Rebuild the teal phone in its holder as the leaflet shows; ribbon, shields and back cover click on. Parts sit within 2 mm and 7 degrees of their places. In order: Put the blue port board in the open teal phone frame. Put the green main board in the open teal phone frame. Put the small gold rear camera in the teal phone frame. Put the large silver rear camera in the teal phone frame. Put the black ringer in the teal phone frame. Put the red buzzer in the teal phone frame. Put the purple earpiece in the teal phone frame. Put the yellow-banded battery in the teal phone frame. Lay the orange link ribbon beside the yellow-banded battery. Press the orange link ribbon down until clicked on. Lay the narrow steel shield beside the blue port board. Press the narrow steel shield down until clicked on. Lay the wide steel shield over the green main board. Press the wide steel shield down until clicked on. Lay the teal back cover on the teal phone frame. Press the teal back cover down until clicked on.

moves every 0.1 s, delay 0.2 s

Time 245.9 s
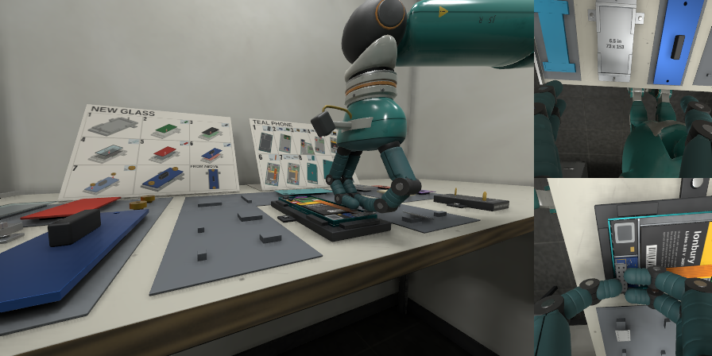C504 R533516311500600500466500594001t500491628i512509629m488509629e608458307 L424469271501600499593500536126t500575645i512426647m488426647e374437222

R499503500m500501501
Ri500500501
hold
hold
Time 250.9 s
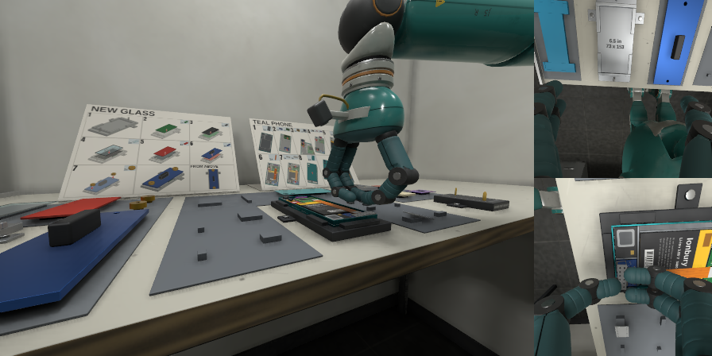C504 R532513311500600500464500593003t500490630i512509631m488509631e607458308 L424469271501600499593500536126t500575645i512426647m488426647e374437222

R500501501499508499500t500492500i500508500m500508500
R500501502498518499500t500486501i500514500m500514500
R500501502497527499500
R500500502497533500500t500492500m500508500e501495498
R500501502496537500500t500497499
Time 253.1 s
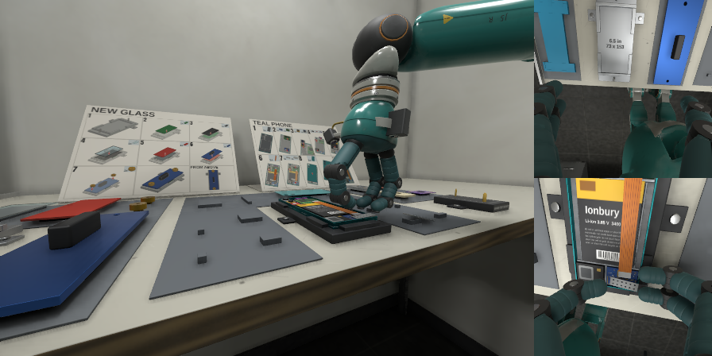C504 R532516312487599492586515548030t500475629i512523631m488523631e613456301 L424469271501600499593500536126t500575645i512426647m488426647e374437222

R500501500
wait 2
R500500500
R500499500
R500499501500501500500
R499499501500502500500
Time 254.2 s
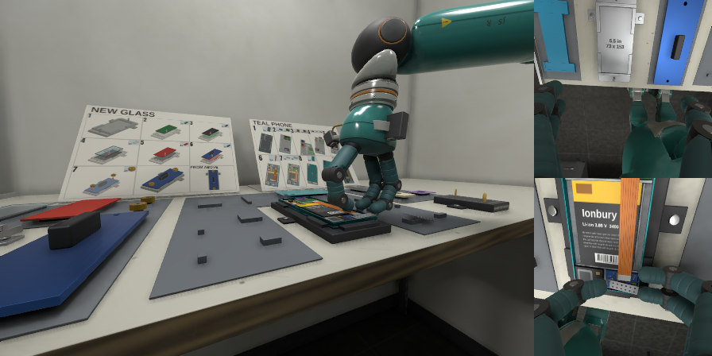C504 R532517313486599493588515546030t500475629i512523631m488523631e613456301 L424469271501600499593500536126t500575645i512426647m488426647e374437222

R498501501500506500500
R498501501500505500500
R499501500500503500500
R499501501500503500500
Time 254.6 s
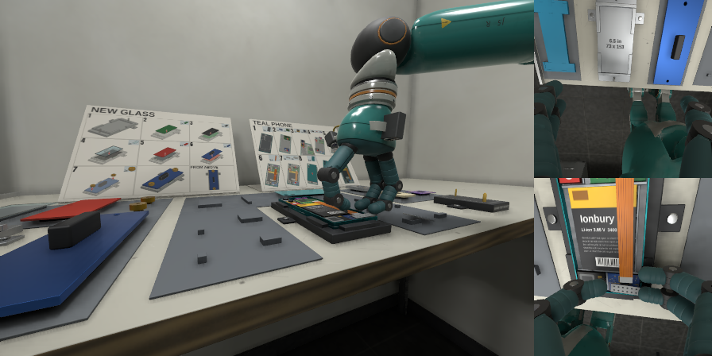C504 R531517313486599494591515539030t500475629i512523630m488523631e612456302 L424469271501600499593500536126t500575645i512426647m488426647e374437222

hold
hold
R500498500
R501496500
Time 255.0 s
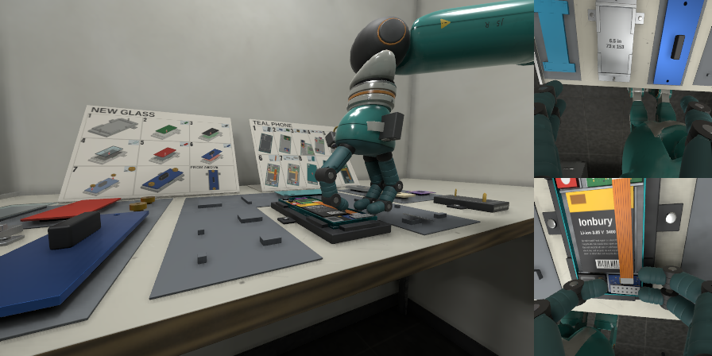C504 R531517313486599494592515536030t500475629i512523630m488523630e612457302 L424469271501600499593500536126t500575645i512426647m488426647e374437222

R501494501
R501494501
R500496500
hold
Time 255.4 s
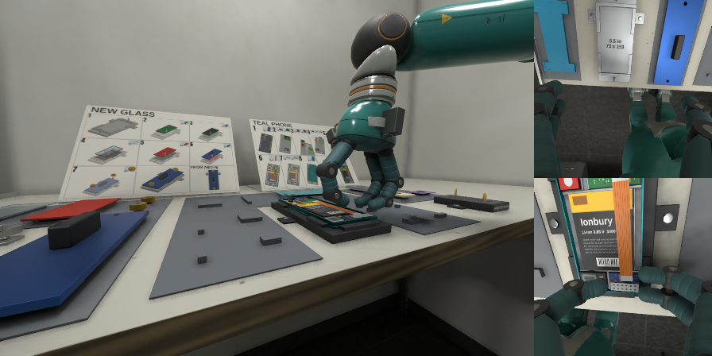C504 R531515313486599494592515536030t500475629i512523631m488523630e612456302 L424469271501600499593500536126t500575645i512426647m488426647e374437222

hold
hold
R500500500500508500500t500503500i500499500m500499500
R499500501501518499500t500506499i500497499m500497499
R499500501501527498500t500503500i500499500m500499500
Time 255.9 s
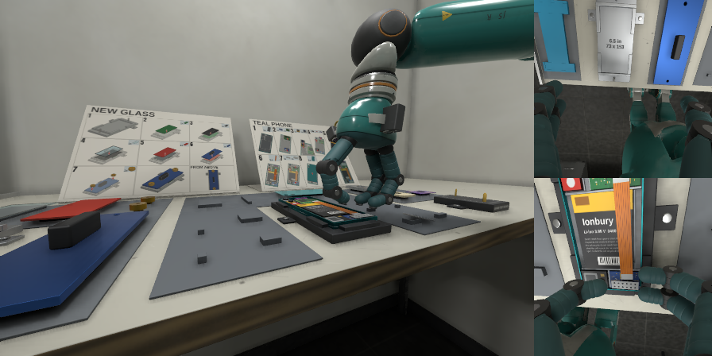C504 R531515313486599494592515536030t500475629i512523631m488523630e612456301 L424469271501600499593500536126t500575645i512426647m488426647e374437222

R499501500500533498500t500505498i500497499m500497499e500496500
R500501500500537499500t500498501i500500501m500500501
R500500501500540499500
R499501501500540498500
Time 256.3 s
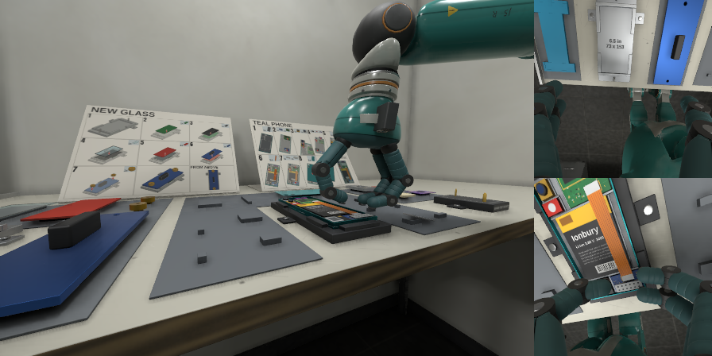C504 R531515314487599500599513501024t500480629i512521630m488521630e612455302 L424469271501600499593500536126t500575645i512426647m488426647e374437222

R498501500499540498500
R499501500499540498500
R500501501499539498500
R500501501499535499500
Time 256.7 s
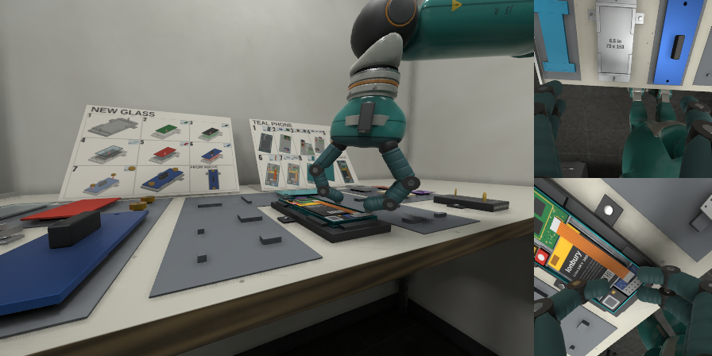C504 R530515314491599506583511446026t500478630i512521631m488521631e610455304 L424469271501600499593500536126t500575645i512426647m488426647e374437222

R499502501499529499500e494499506
R499503500500520500500
R500504500500511500500
R500507499499505500500
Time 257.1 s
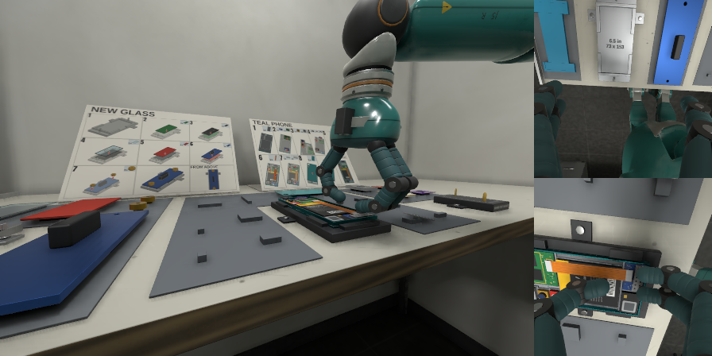C504 R530515314496600508546509412026t500478630i512521631m488521631e607456307 L424469271501600499593500536126t500575645i512426647m488426647e374437222

R500508500
R500509500500500500500
R500511500i500500501
R500513501
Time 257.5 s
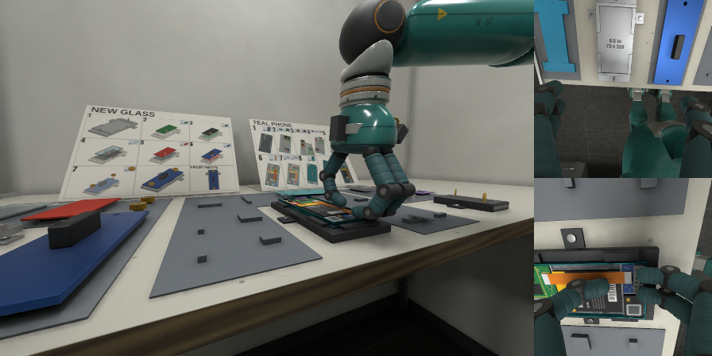C504 R530517314497600508536508407025t500478630i512521630m488521630e607457307 L424469271501600499593500536126t500575645i512426647m488426647e374437222

R500516501i500502503
Rm500503504
R500514501i500503505m500503505
R500509502i500504506m500504506
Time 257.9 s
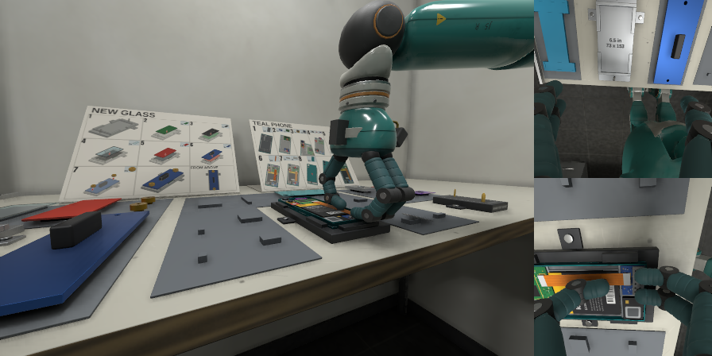C504 R530518314497600508536508407024t500478629i512519627m488519627e607457308 L424469271501600500593500536126t500575645i512426647m488426647e374437222

R500502502i500504507m500504507
R500497501i500505506m500505506
R500492500i500504505m500504505
R502491497499500499500i500504503
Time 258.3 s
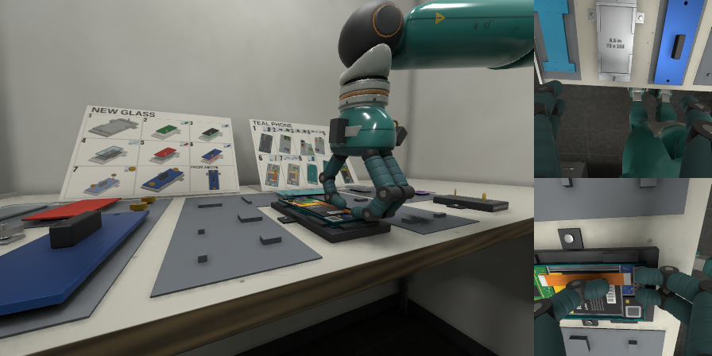C504 R530518315497600507536508407025t500478629i512520630m488520630e606457308 L424469271501600499593500536126t500575645i512426647m488426647e374437222

R503491494497500499500i500500499m500500499
R503494492495500498500i500498497m500498497
R503496491495499498500
R502498494497499499500i500498498
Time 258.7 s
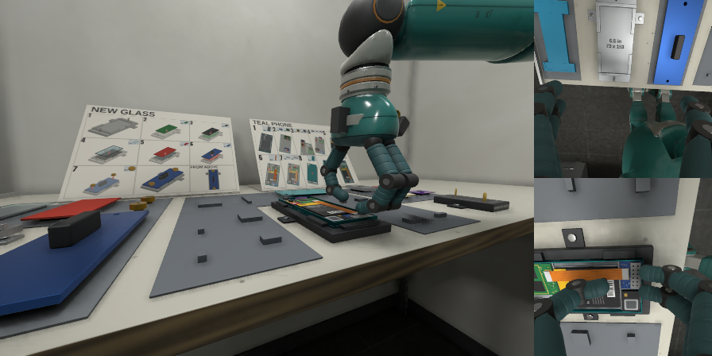C504 R531514313498600505536506407029t500478630i512524634m488524634e607456307 L424469271501600499593500536126t500575645i512426647m488426647e374437222

Rm500499499
hold
hold
R508497503t500499500i500501500m500501500
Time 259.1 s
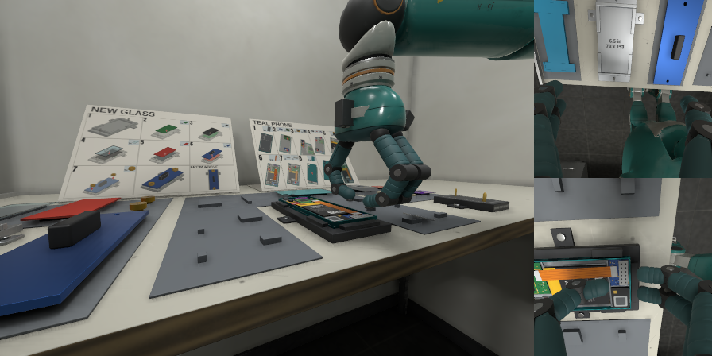C504 R532513310500600501537501407026t500478630i512521631m488521631e607455307 L424469271501600499593500536126t500575645i512426647m488426647e374437222

R518494506
R531494509
R540497513499500500500i500501500
R544499515
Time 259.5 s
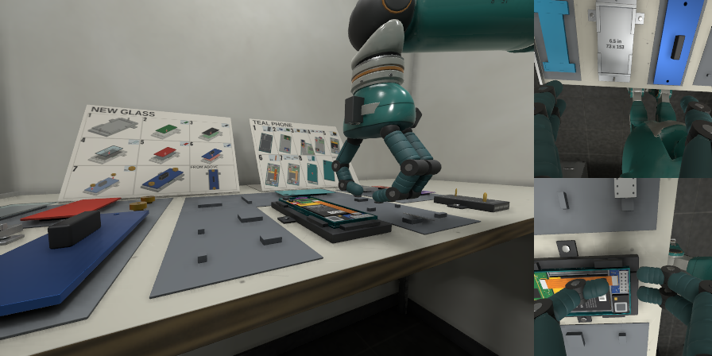C504 R537512312500600501537501407028t500477630i512522631m488522631e610454303 L424469271501600499593500536126t500575645i512426647m488426647e374437222

R542501514
R534502510
R523503507
R511503504
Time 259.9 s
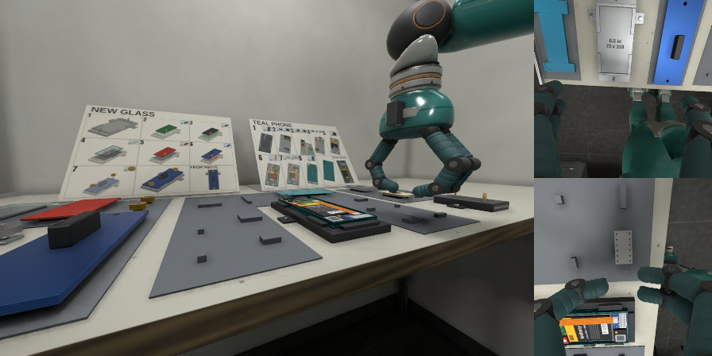C504 R555511318500600500537500407028t500477630i512522631m488522631e621449287 L424469271501600499593500536126t500575645i512426647m488426647e374437222

hold
hold
hold
R501505500497501506500
R503509501495501513500
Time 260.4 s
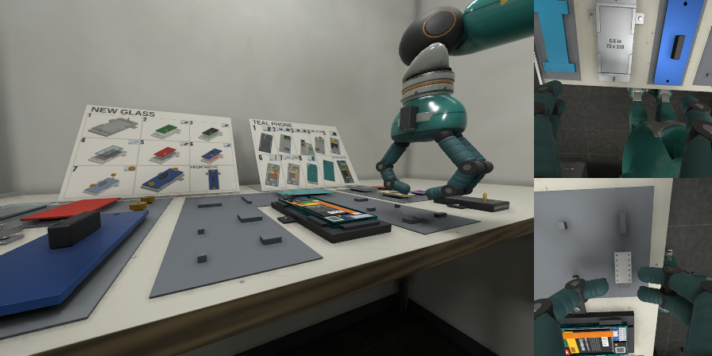C504 R559512319500600500537500407028t500477630i512522631m488522631e623447281 L424469271501600499593500536126t500575645i512426647m488426647e374437222

R505511502494501517500e508498479
R504510502494501516500e506499484
R502506502497500510500
R501502501499500503500
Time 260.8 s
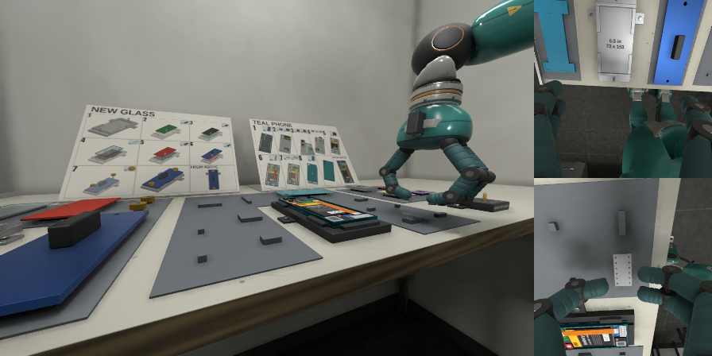C504 R560515320485599494536500407028t500477630i512522631m488522631e625445276 L424469271501600499593500536126t500575645i512426647m488426647e374437222

hold
hold
R499506499
R497510498
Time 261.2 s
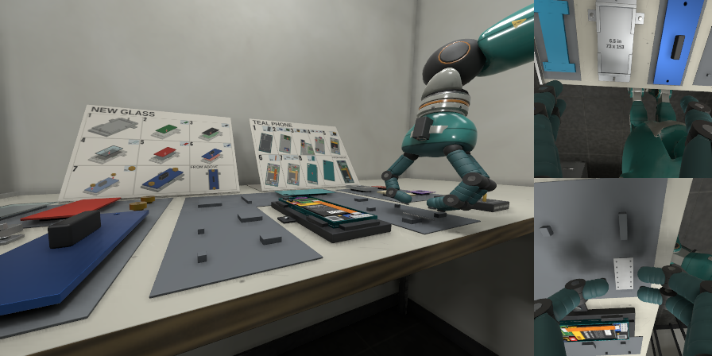C504 R561517320476597491536500407028t500477630i512522631m488522631e626445274 L424469271501600499593500536126t500575645i512426647m488426647e374437222

R497511498
R498509499
R499505499
hold
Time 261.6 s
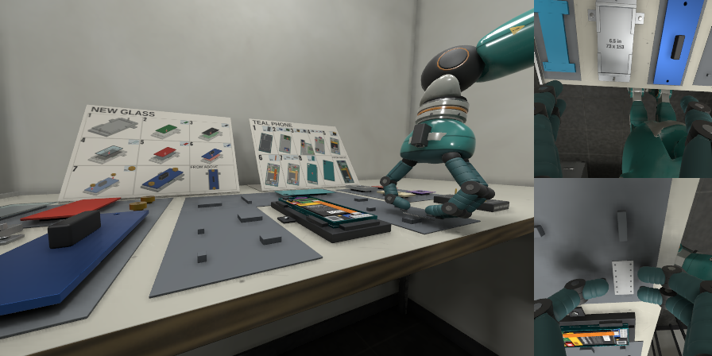C504 R560520320476597491536500407028t500477630i512522631m488522631e626445275 L424469271501600499593500536126t500575645i512426647m488426647e374437222

hold
R500500501
Rt500505500i500496500m500495500
Ri500495500
Rt500505500i500495500m500495500
Rt500503500i500495500m500495500
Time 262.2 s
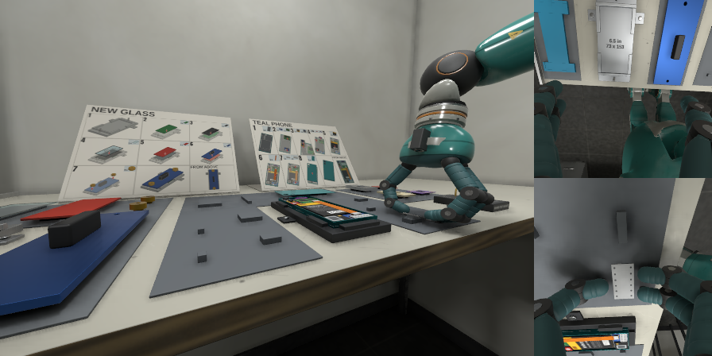C504 R559521320476597491536500407027t500477630i512522631m488521631e626446275 L424469271501600499593500536126t500575645i512426647m488426647e374437222

Rt500502500i500496500
Rt500499500i500499500m500499500
Rt500500499i500499499m500499499
Rt500501498i500498499m500498498
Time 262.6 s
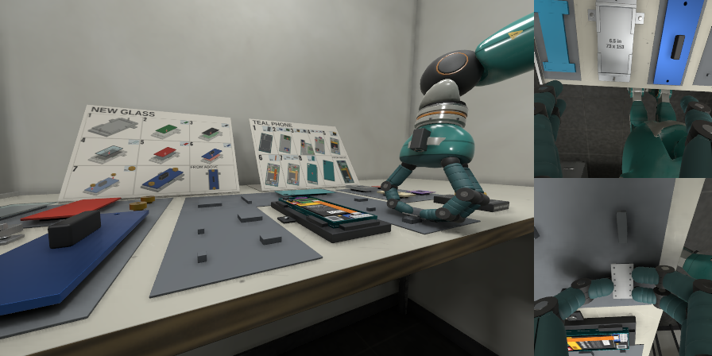C504 R559521320476597491536500407017t500482630i512516631m488516631e626446275 L424469271501600499593500536126t500575645i512426647m488426647e374437222

Rt500502498
R500498500t500503498i500498499m500497499
R501494500t500503499
R502489501
R502487500i500498499
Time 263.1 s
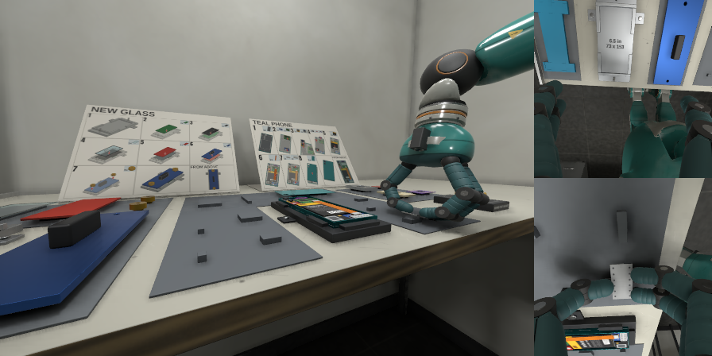C504 R559520320476597491536500407016t500482629i512516630m488515630e626446275 L424469271501600499593500536126t500575645i512426647m488426647e374437222

R501487500m500497499
R500488500i500497499
R500493500
hold
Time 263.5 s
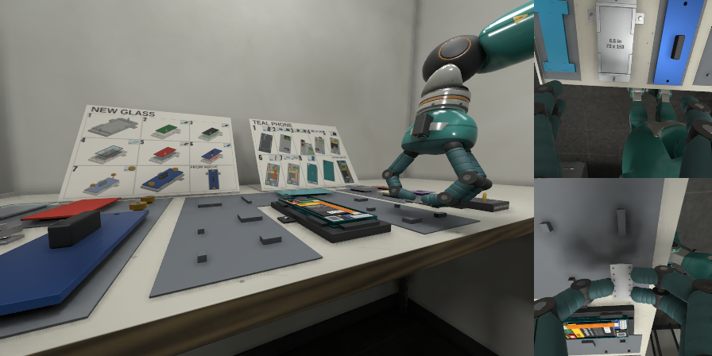C504 R560515320476597491536500407016t500482629i512516630m488515630e626445273 L424469271501600499593500536126t500575645i512426647m488426647e374437222

hold
R493497503500500499500
R486495506500500498500
R477495511501500497500
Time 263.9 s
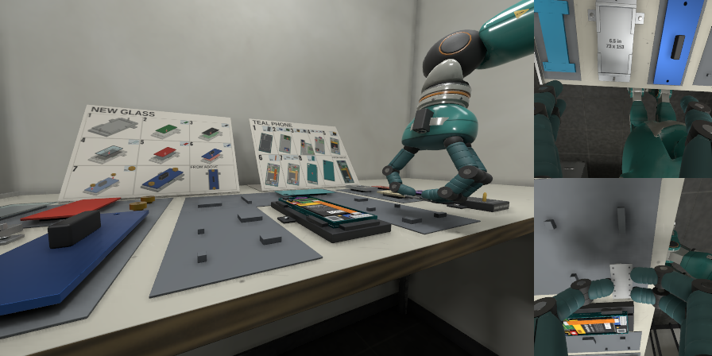C504 R560514320476597491536500407016t500482629i512515630m488515631e626445273 L424469271501600499593500536126t500575645i512426647m488426647e374437222

R469497515502499495500
R460499519503499493500
R454500522504500491500
R451500523504500490500e457519559
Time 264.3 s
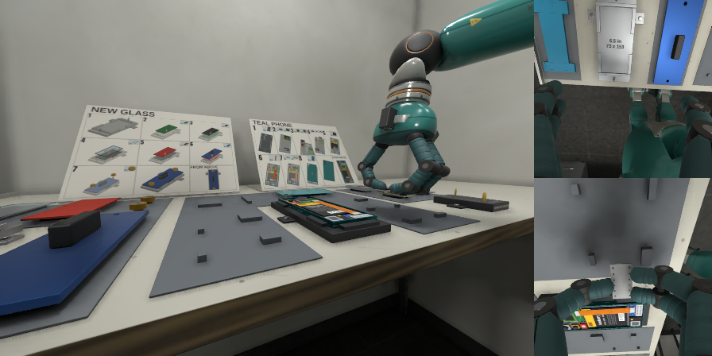C504 R549512325482598492536499407016t500482629i512515630m488515631e622448285 L424469271500600499593500536126t500575645i512426647m488426647e374437222

R452500522504500491500e450513552
R458501519504499493500
R467503515503499495500
R477504511502500497500
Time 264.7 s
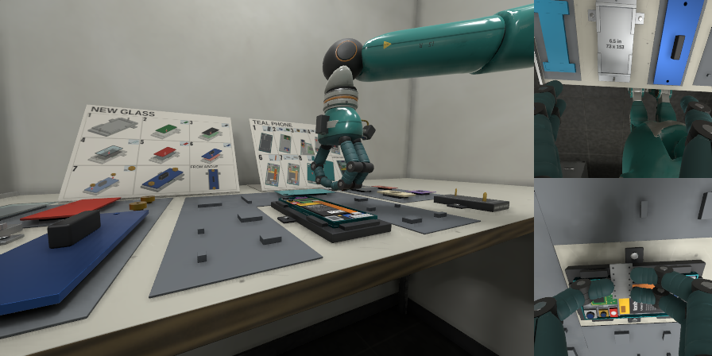C504 R529512335496600498536499407016t500482629i512515630m488515631e604456309 L424469271500600499593500536126t500575645i512426647m488426647e374437222

R485505507501500498500
R492503503
R497501501
hold
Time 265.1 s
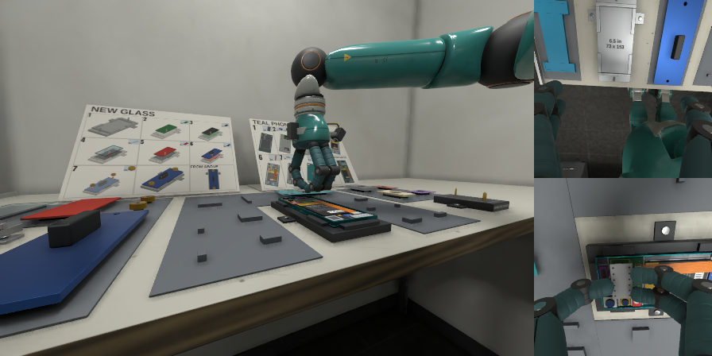C504 R520514339501600500537499407016t500482629i512515630m488515631e592459318 L424469271500600499593500536126t500575645i512426647m488426647e374437222

hold
R501505500
R501509500
R501509500
R500507500
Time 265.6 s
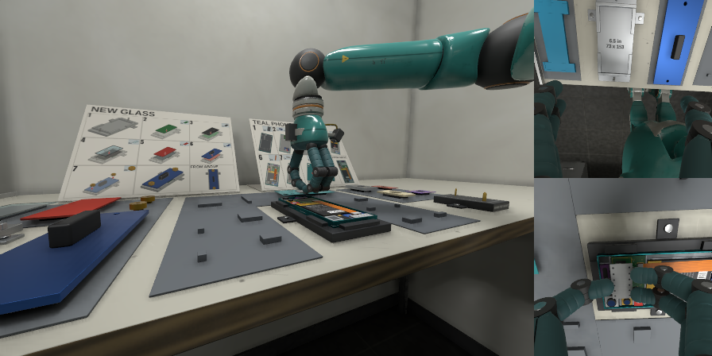C504 R519514339500600500537500407016t500482629i512515630m488515631e591460319 L424469271501600499593500536126t500575645i512426647m488426647e374437222

R500504500
R500502500
hold
hold
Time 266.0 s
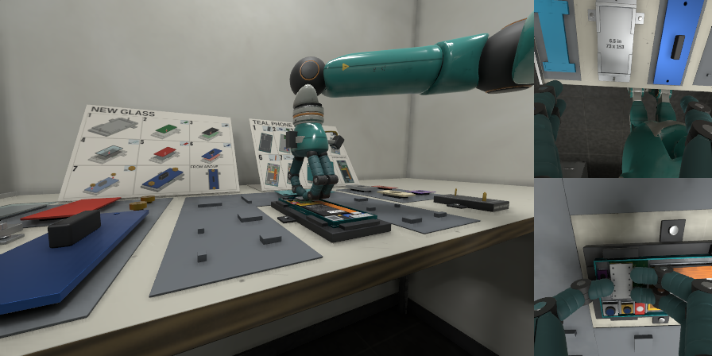C504 R520517339500600500537500407016t500482629i512515630m488515631e591461319 L424469271501600499593500536126t500575645i512426647m488426647e374437222

R500501500
R500503500t500502499i500498499
Rt500501500i500499500m500499500
Rt500499500i500501500m500501500
Rt500498500i500503500m500503500
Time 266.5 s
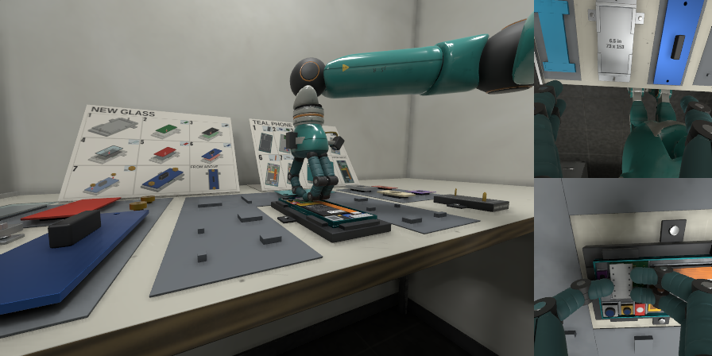C504 R520518339500600500537500407016t500482629i512515630m488515630e591461319 L424469271501600499593500536126t500575645i512426647m488426647e374437222

Rt500496500i500504501m500504500
Ri500504501
hold
Ri500504501
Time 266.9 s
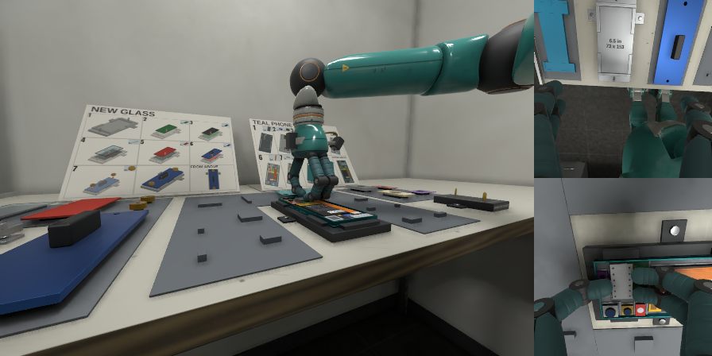C504 R520518339500600500537500407019t500480629i512516629m488517630e591461319 L424469271501600499593500536126t500575645i512426647m488426647e374437222

Rt500498501i500504502
Ri500504502
Ri500504502
hold
Ri500504503
R500501500t500497501i500506503m500501500
R500497500501500500500
R499493502502500501500t500497501
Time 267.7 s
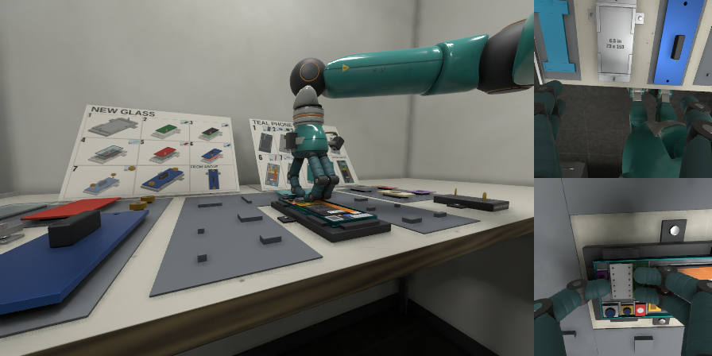C504 R520518339500600500537500407023t500478629i512518630m488519630e591461319 L424469271501600499593500536126t500575645i512426647m488426647e374437222

R497492507504500502500t500499500i500504501m500501500
R496495511506500502500t500501500i500499499m500502500
R496501510505500502500t500502500i500497499
R497505506i500497499m500501500
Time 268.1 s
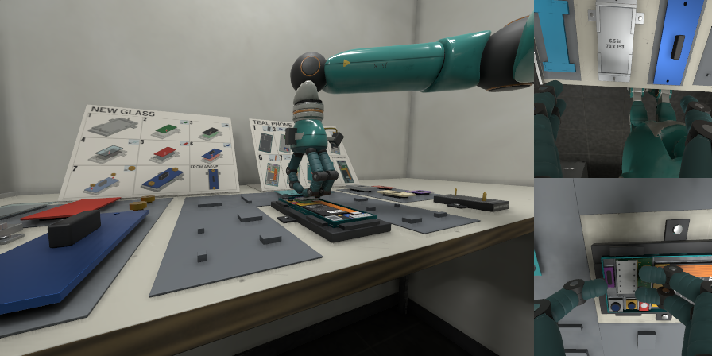C504 R519515341499600504537505407029t500476630i512524632m488520631e592460319 L424469271501600499593500536126t500575645i512426647m488426647e374437222

R499508502
R500508500501500500500
R500510500
R500513500
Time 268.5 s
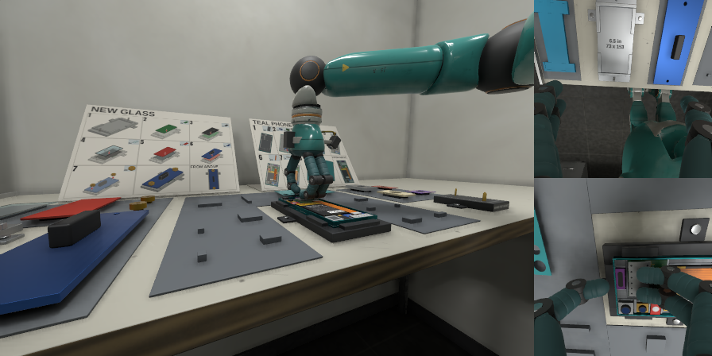C504 R518517343497600508537508407026t500478630i512521630m488521630e591461319 L424469271501600499593500536126t500575645i512426647m488426647e374437222

R500515501
R500517501i500502503m500502503
Ri500502505m500503505
Ri500503506m500504506
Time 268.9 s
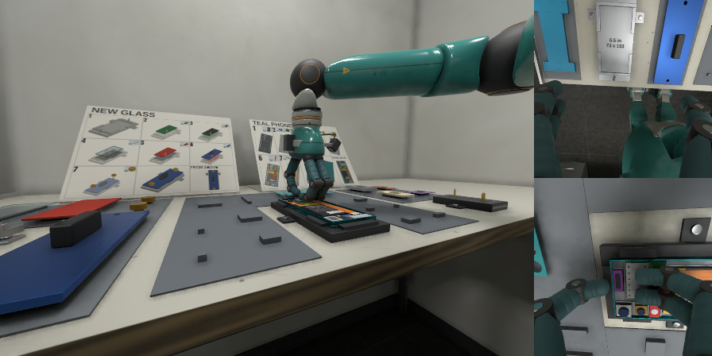C504 R518518343497600508537509407024t500478630i512519627m488519627e591462319 L424469271501600500593500536126t500575645i512426647m488426647e374437222

R500509503500500500500i500504507m500505507
R500503503i500505508m500506508
R500498502i500505507m500506507
R500494500
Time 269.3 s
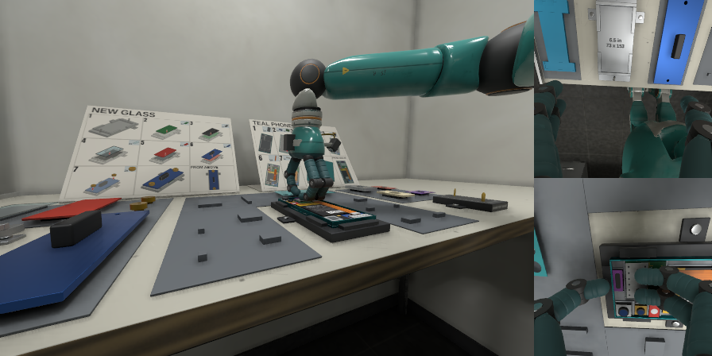C504 R518518343497600507537508407024t500478630i512520629m488519629e591462319 L424469271501600499593500536126t500575645i512426647m488426647e374437222

R502491497499500499500m500504503
R503488494497500499500i500501500m500502500
R503489492495500498500i500498497m500498497
R504491491495500498500m500497497
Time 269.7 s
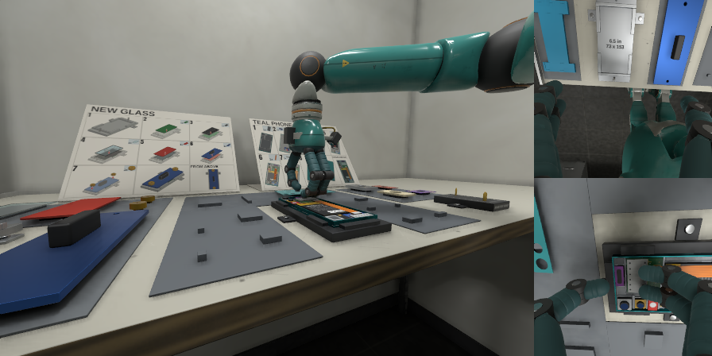C504 R518514342498600506537506407029t500478630i512524634m488524634e591461319 L424469271501600499593500536126t500575645i512426647m488426647e374437222

R502495494496500498500i500498497m500497497
hold
hold
R500500500
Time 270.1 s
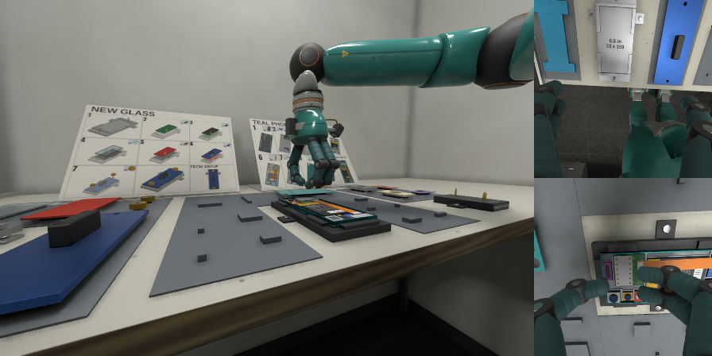C504 R519511339501600500537500407027t500478630i512521631m488522631e591459319 L424469271501600499593500536126t500575645i512426647m488426647e374437222

hold
Rt500490506i500510507m500510507
Rt500464511i500537513m500537513
Rt500437504i500565506m500565506
Rt500432490i500568492m500568492
Rt500452485m500546486
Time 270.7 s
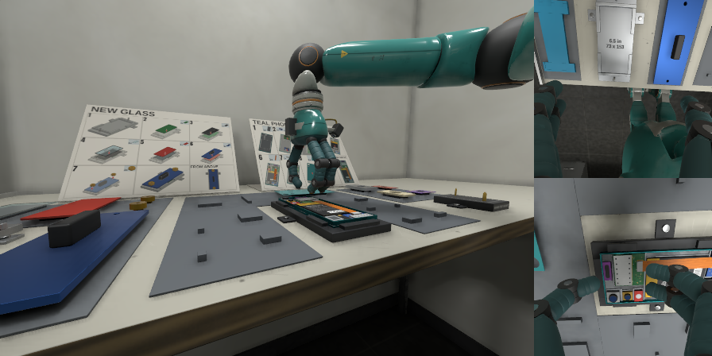C504 R519511339501600500537499407066t500458639i512541642m488541642e591459319 L424469271501600499593500536126t500575645i512426647m488426647e374437222

Rt500476487i500524487m500524487
hold
hold
R502496508500493500500t500504504i500495503m500495503
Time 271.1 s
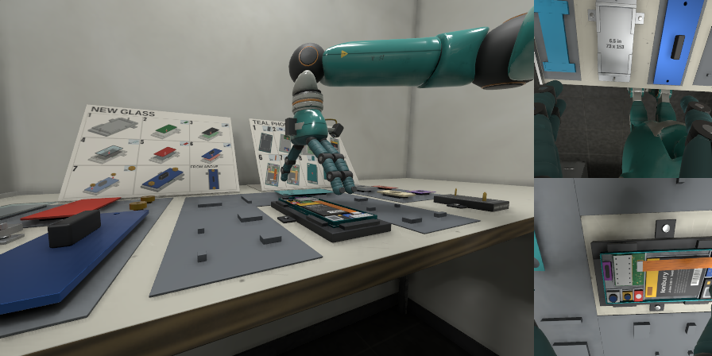C504 R519511339501600500537499407126t500399627i512600630m488600630e591459319 L424469271501600499593500536126t500575645i512426647m488426647e374437222

R503492518500485500500i500495503e498495500
R504492528500474500500t500505504i500495503
R505495535500465500500t500506505i500495503m500495503
R506499537500458500500t500510506i500494504m500494504
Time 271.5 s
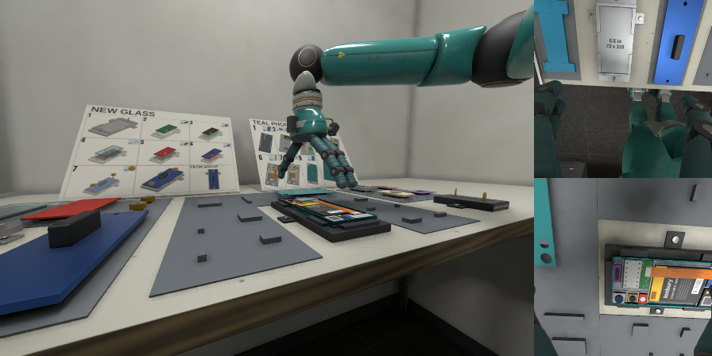C504 R520509345500600500551500414126t500402629i512597632m488597632e590459319 L424469271501600499593500536126t500575645i512426647m488426647e374437222

R507500537500455500500t500503502i500497501m500497501
R507500537500455500500t500510506i500492505m500492505
R506501537500455500500t500497498i500501499m500501499
R506503537500456500500t500497499i500501499m500501499
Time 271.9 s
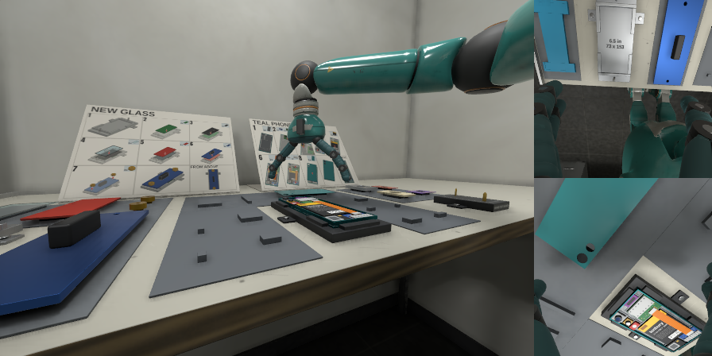C504 R523508360501600499591499459126t500409634i512592635m488592635e586460321 L424469271501600499593500536126t500575645i512426647m488426647e374437222

R506505537501460500500
R504508529501470501500
R503510519501480500500
R502507509501490500500
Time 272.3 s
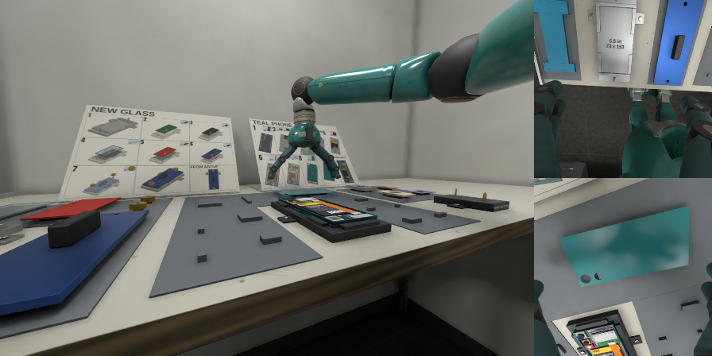C504 R526510376500600500598500517126t500406633i512592635m488592635e579463324 L424469271500600499593500536126t500575645i512426647m488426647e374437222

hold
R500500501500500500500
R500500500
hold
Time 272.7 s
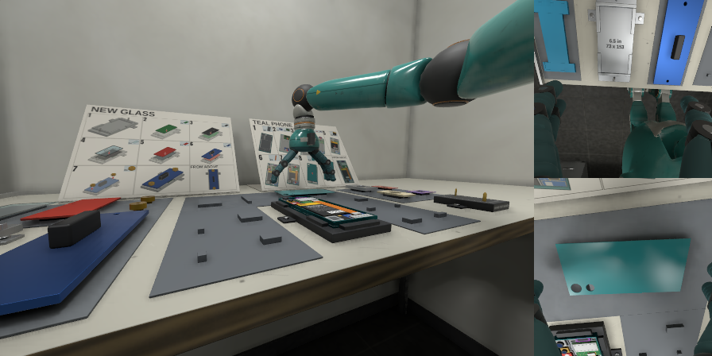C504 R526512379500600500595500530126t500406633i512592634m488592634e577464325 L424469271501600499593500536126t500575645i512426647m488426647e374437222

R500501500
R500507500
R500513499500500499500
R501517499
R501518499501501499500
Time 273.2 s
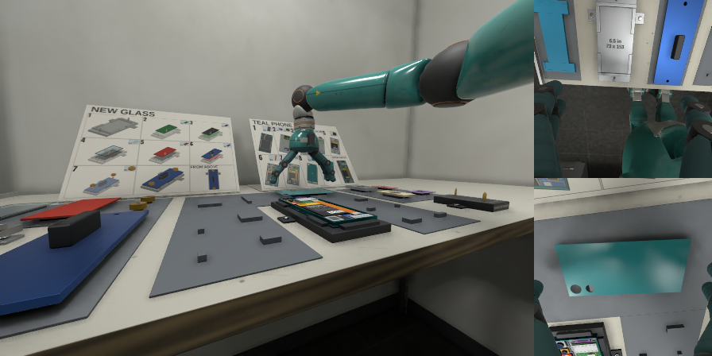C504 R526513379500600500595500530126t500406633i512592634m488592634e576465325 L424469271501600499593500536126t500575645i512426647m488426647e374437222

R500515500
R500511500
hold
hold
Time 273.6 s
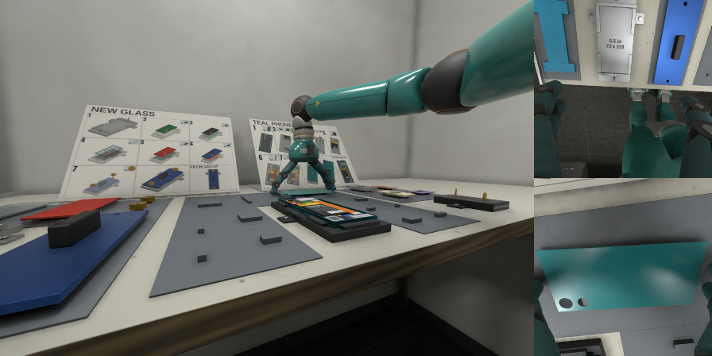C504 R526520379502600501596498529126t500406633i512592634m488592634e577468325 L424469271501600499593500536126t500575645i512426647m488426647e374437222

R500502500
Rt500507505i500496504m500496504
Ri500495504m500495504
Rt500507505i500495504m500495504
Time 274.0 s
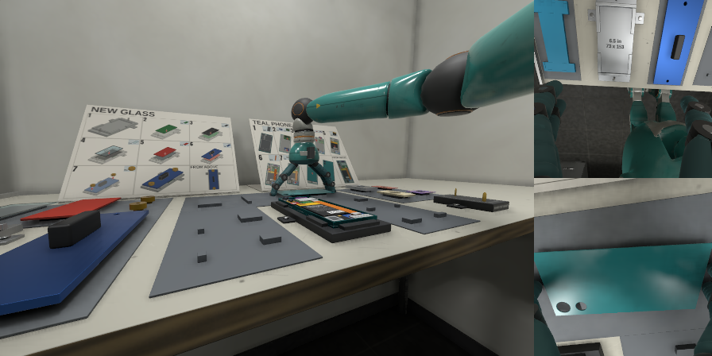C504 R526521379501600501596499529126t500405633i512592634m488592634e577468325 L424469271501600499593500536126t500575645i512426647m488426647e374437222

Rt500504503i500496502m500496502
Rt500508504i500494503m500494503
Rt500509506i500493504m500493504
hold
